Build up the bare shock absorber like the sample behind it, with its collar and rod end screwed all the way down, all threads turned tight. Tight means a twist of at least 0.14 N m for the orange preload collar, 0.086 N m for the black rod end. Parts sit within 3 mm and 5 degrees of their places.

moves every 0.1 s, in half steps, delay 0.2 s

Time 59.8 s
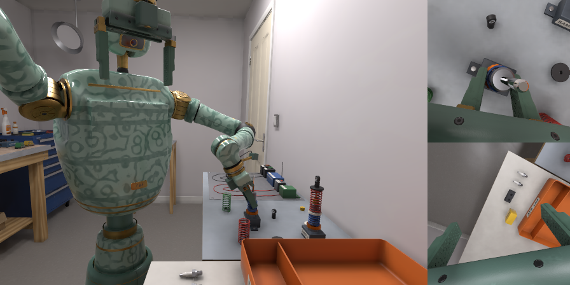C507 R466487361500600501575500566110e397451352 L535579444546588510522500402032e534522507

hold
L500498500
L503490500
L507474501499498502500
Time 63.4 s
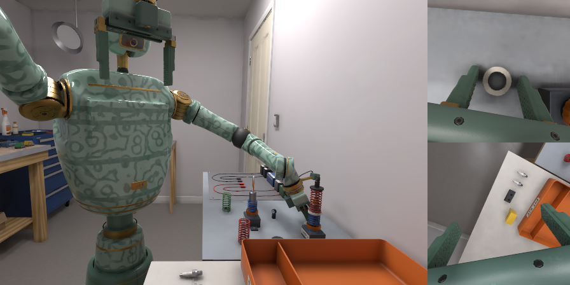C507 R466487361500600501575500566110e397450352 L587596443547588494488500401047e531528510

hold
L500500500500500500460
L500500500500500500460
L500498500500500500490
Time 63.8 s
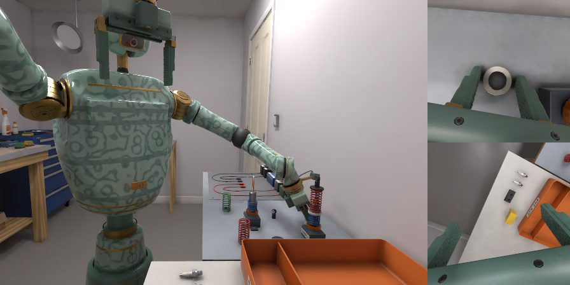C507 R466487361500600501575500566110e397450352 L587596443547588494488500401038e531528510

L500498500500500500490
L500500500500500500490
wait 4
L495482503
L485464506500498500500
L468446510498494499500
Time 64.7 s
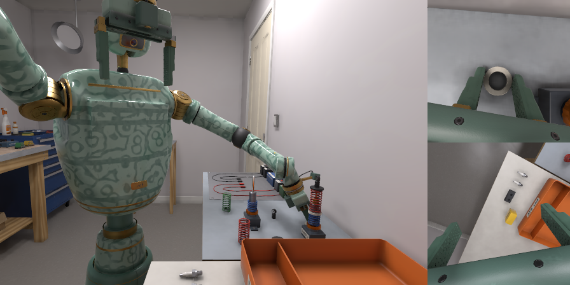C507 R466487361500600501575500566110e397451352 L587594444547588494488500401038e532527511

L451432512498492499500
L432422507501488498500
L421416503501482498500
L416414499501480498500
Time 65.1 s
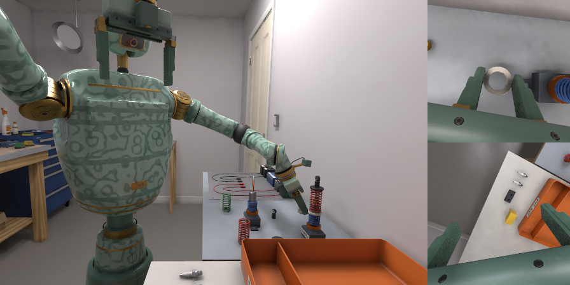C507 R466487361500600501575500566110e397450352 L574578446549587497495500400038e533523518

L417414497500480500500e514468486
L419414496502480501500e518460478
L420414497502482501500
L419422496500482503500
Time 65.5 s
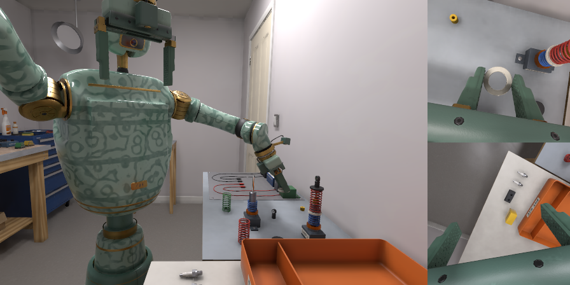C507 R466487361500600501575500566110e397450352 L559561445549587503508499400038e535516516

L417438494501482506500
L425464494501486506500
L441488496502490504500
L464514499
